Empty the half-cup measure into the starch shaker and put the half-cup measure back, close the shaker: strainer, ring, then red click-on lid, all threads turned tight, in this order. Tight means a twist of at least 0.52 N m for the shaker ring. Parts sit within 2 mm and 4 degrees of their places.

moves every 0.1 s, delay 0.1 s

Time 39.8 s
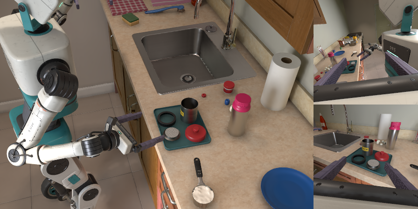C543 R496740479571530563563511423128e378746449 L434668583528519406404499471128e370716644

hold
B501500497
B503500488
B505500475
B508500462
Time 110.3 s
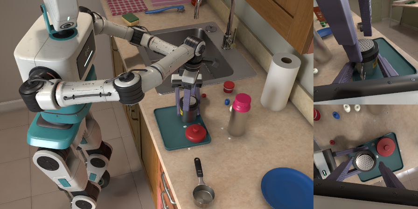C543 R533733508501600500474500403083e479670454 L533751506504544410400500495068e474727616

R503488464501490488473
R502492465501489487500
R502495470501489487500
R502498474500488487500
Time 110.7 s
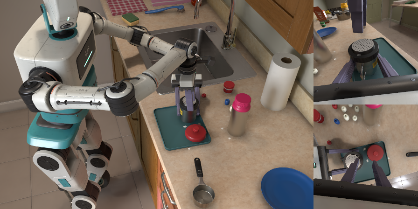C543 R534728494519598503490505401045e473668432 L533751506504544410400500495068e474727616

R501502478500488487500
R501505482500488487500
R500508487500488487500
R500511492500489487500
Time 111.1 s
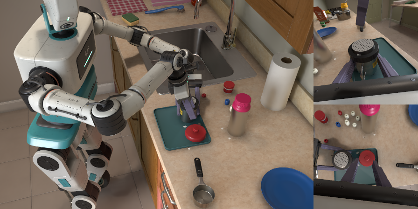C543 R535729485538592508509505401045e465671417 L533751506504544410400500495068e474727616

R499514496500489488500
R498516499500489488500
R498514501500491490500
R499510503500494493500
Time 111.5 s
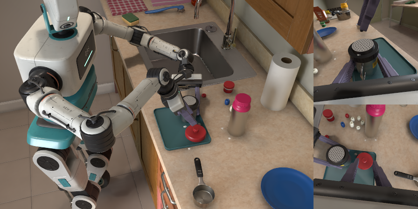C543 R534735483552584516526502403045e459677408 L533751506504544410400500495068e474727616

R500506502500497496500
hold
R500500500
hold
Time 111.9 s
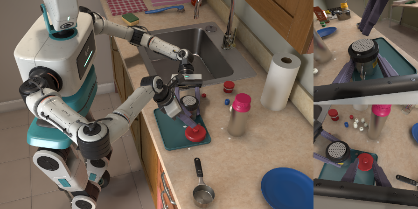C543 R534737484556581518530500405045e459678407 L533751506504544410400500495068e474727616

hold
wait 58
R500501500500499500497
R504510502
R510519503e507506507
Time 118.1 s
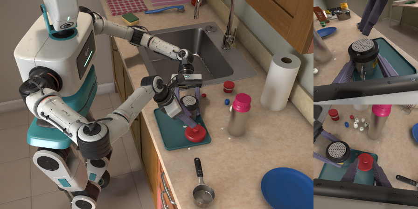C543 R534739484556581518531500405045e459679408 L533751506504544410400500495068e474727616

R514525504
R514526505
R512522505
R510516503
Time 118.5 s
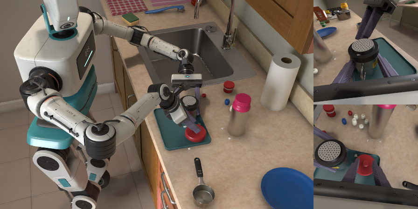C543 R540749487555581518531500405042e463684412 L533751506504544410400500495068e474727616

R506509502
R502504501
hold
hold
